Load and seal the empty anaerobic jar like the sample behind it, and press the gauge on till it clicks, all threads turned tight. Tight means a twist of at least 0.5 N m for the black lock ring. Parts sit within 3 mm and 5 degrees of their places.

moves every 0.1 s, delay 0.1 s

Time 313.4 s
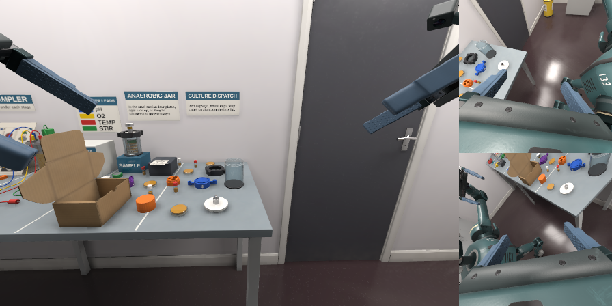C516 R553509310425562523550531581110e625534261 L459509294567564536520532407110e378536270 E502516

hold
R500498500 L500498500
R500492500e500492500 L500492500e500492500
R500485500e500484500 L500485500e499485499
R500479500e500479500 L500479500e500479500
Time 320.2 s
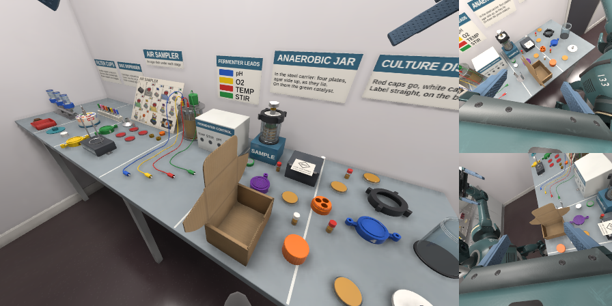C535 R553499311424562523550531581110e624526262 L459499294567565536520532407110e379527271 E502534

R500481500e501480499 L500481500e499480499
R500479500e500479500 L500479500e500479500
R500479500e500479500 L500479500e500479500
R500480500e500480500 L500480500e499480499
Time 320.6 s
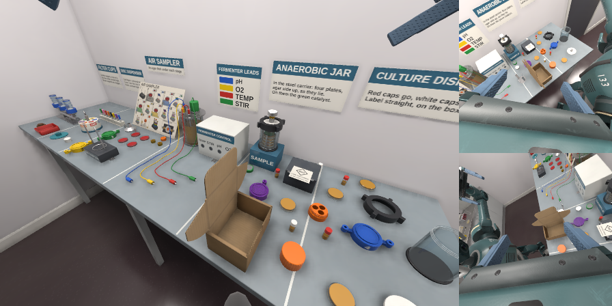C535 R553499311425562523550531581110e624526262 L459499294567564536520532407110e379527272 E502534

R500482500e501481499 L500482500e499481498
R500487500e503484497 L500487500e497485497
R500493500 L500494500e497492497
L500499500
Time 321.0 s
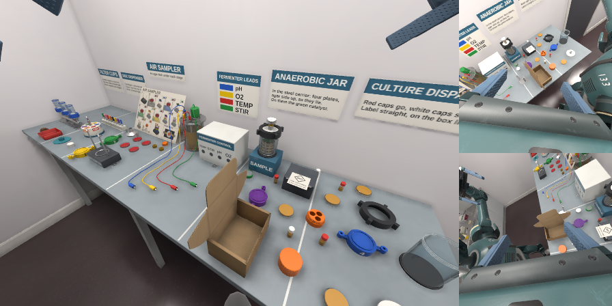C535 R553501311425562523550531581110e624526262 L459501294567564536520532407110e379528271 E502534

hold
hold
hold
L503511506499501500480
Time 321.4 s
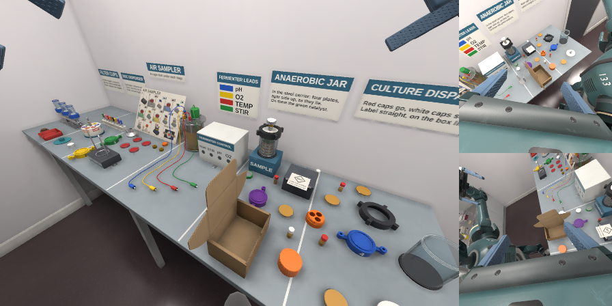C535 R553501311425562523550531581110e625526262 L459501294567564536520532407110e378527270 E502534

L507523514498501500500
L509535522497501501500
L511541526497502501500
L512544527497503500500
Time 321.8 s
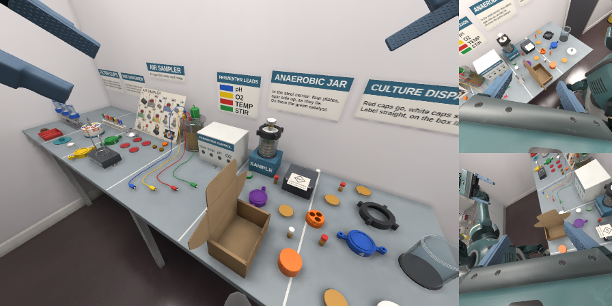C535 R553501311425562523550531581110e625526262 L463515302568566532517528406090e377534271 E502534

L512544527496502500500
L512544527496502501500
L512544527497502501500
L512544526497502501500
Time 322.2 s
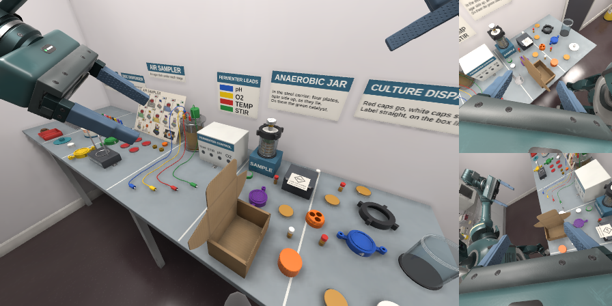C535 R553501311425562523550531581110e625526262 L469534314568568526514523404090e377542273 E502534

L512544526496502501500
L512545527496502500500e507513510
L512545527497502500500e509513511
L512545527497502501500
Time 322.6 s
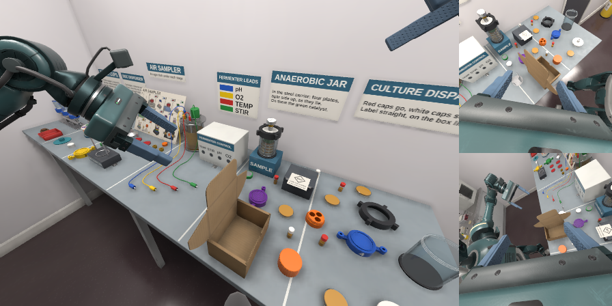C535 R553501311425562523550531581110e625526262 L474551324569570520511518402090e379548276 E502534

L512545527496502501500
L512545527496502500500
L512545527497502500500
L512545527497502501500
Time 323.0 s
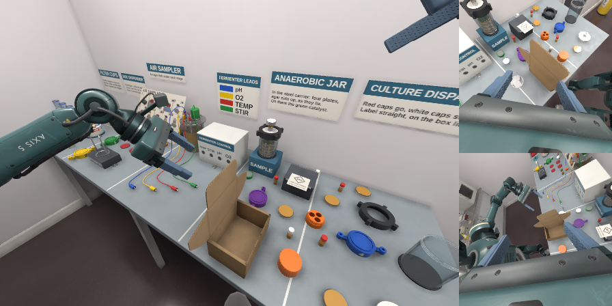C535 R553501311425562523550531581110e625526261 L479571336569571513507512401090e385556282 E502534

L511544527497502501500
L511544527497502501500
L512544527496502501500
L512544526496502500500
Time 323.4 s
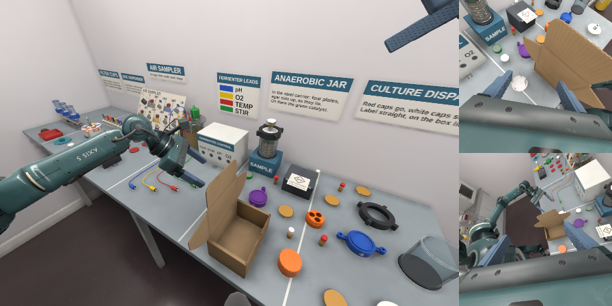C535 R553501311425562523550531581110e625526261 L485591348568573507503507400090e394564289 E502534

L512543526497502500500
L511540525497502501500
L509535522497502501500
L507526516
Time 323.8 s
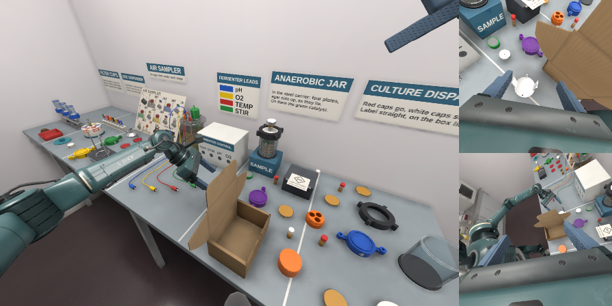C535 R553501311425562523550531581110e625526261 L490609359568573500499501400090e407571296 E502534

L504516510499500500500
L501507505
hold
L500499500
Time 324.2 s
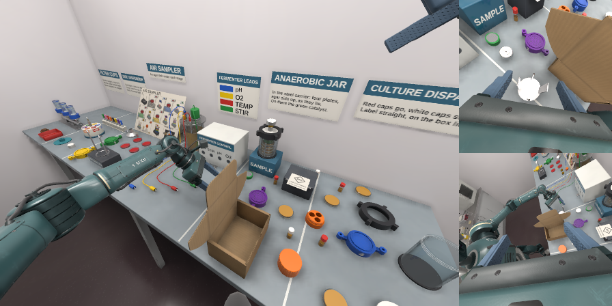C535 R553501311425562523550531581110e625526261 L492615363568573499499500400090e415573299 E502534

hold
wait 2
L502512501
L504525502
L503533501
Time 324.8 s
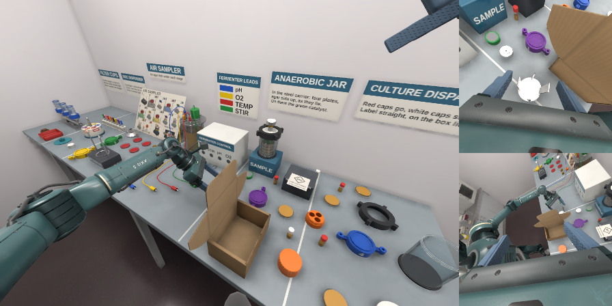C535 R553501311425562523550531581110e625526262 L492618363568573499499500400090e415574299 E502534

L501532500501500501500
L500527500
L500520500500500500500
L499511500
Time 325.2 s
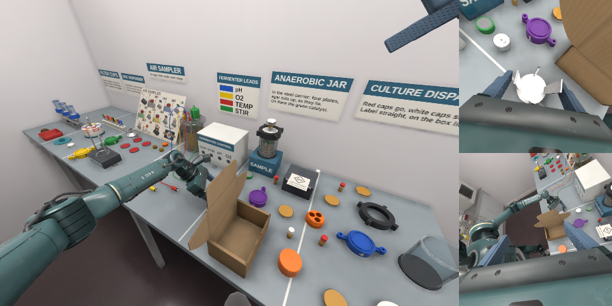C535 R553501311425562523550531581110e625526261 L493632363568574499499500400090e420580298 E502534

hold
hold
hold
hold
L500500500500500500473
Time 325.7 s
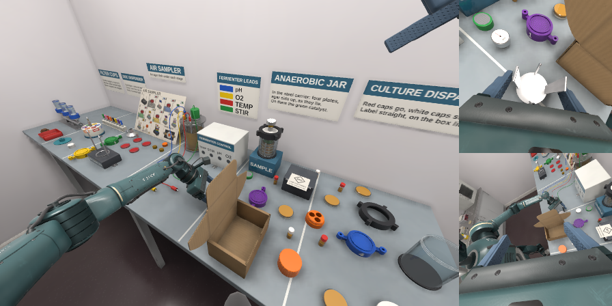C535 R553501311425562523550531581110e625526261 L493633363568574499499500400090e420580298 E502534

hold
hold
hold
hold
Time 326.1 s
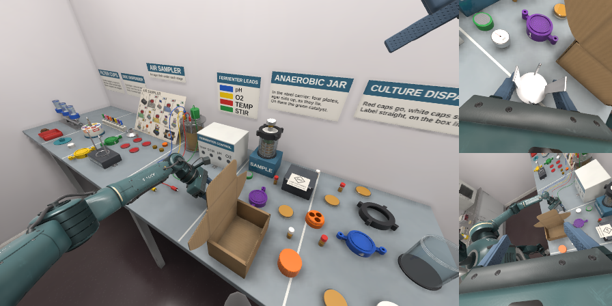C535 R553501311425562523550531581110e625526261 L493633363568574499499500400066e420580298 E502534

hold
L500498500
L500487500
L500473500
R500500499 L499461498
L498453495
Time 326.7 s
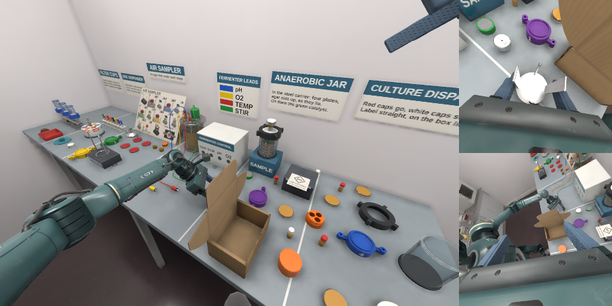C535 R553501311425562523550531581110e625526261 L493627363568574499499500400066e418578298 E502534

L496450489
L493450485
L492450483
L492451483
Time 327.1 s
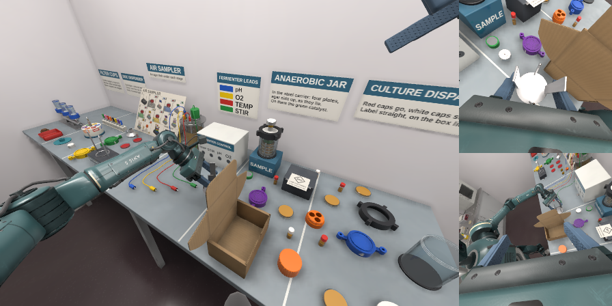C535 R553501311425562523550531581110e625526261 L490604358567574500499500400067e407568297 E502534

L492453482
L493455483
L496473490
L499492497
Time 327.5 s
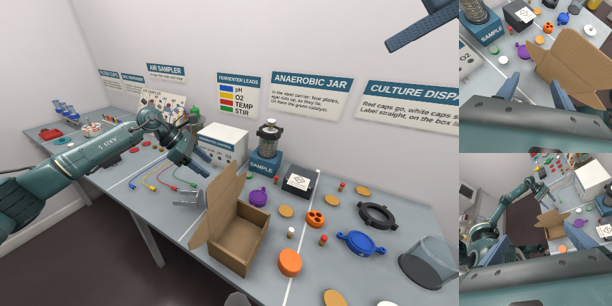C535 R553501311425562523550531581110e625526261 L487586351567574500499500400063e402563296 E502534

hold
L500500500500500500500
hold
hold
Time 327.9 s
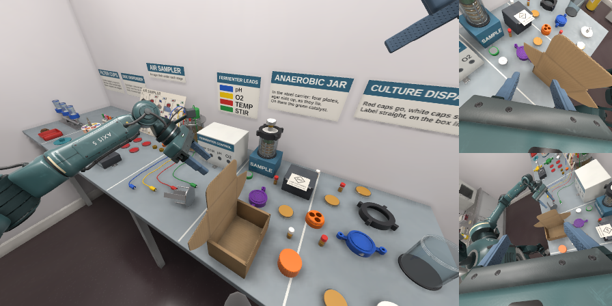C535 R553501311425562523550531581110e625526261 L487584350567574499499500400063e401562295 E502534

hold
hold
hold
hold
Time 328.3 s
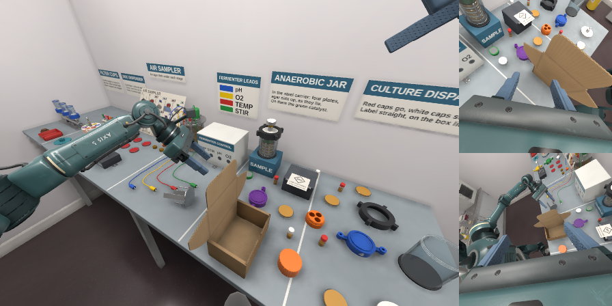C535 R553501311425562523550531581110e625526261 L487584350567574499499500400063e401562295 E502534

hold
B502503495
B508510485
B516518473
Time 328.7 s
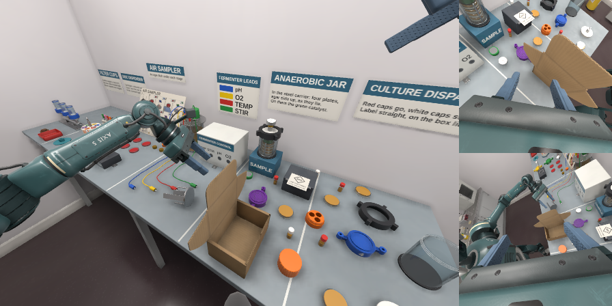C534 R553501311425562523550531581110e625526261 L487584350567574499499500400063e401562296 E502534

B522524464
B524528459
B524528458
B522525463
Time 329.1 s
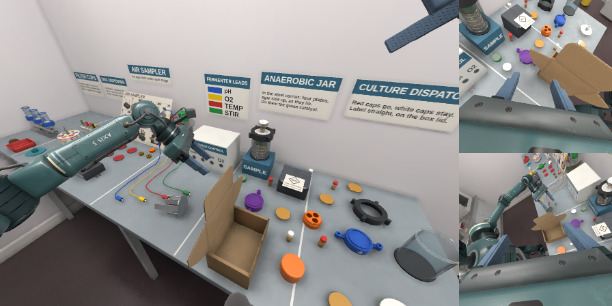C535 R553501311425562523550531581110e624526260 L487584350567574499499500400063e401562298 E502534

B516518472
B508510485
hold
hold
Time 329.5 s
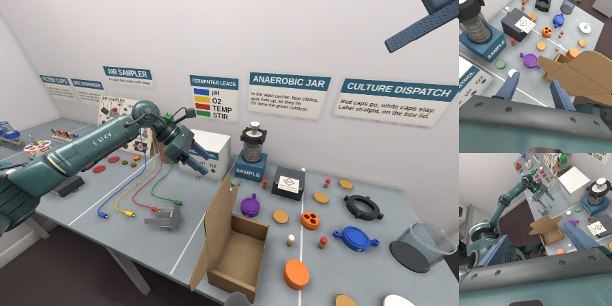C535 R553501311425562523550531581110e625526261 L487584350567574499499500400063e402562295 E502534

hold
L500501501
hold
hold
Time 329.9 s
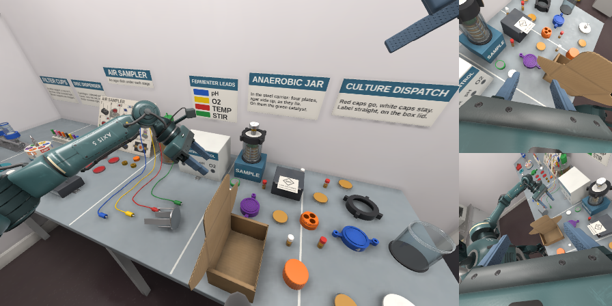C535 R553501311425562523550531581110e625526261 L487584350567574499499500400063e401562295 E502534

hold
L491507499499501499523
L482515497498501499500
L472522495497502499500
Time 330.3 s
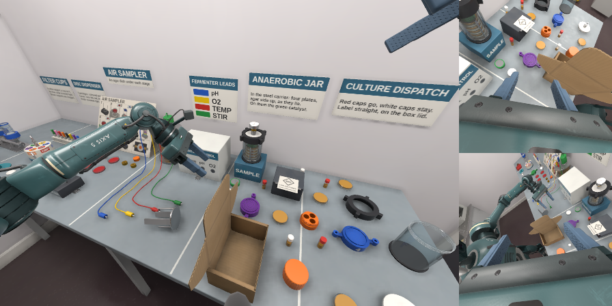C535 R553501311425562523550531581110e625526261 L484586350568574498498499400072e400562295 E502534

L467525494497503498500
L464529494497503498500
L464530494497502498500
L464529494496502498500
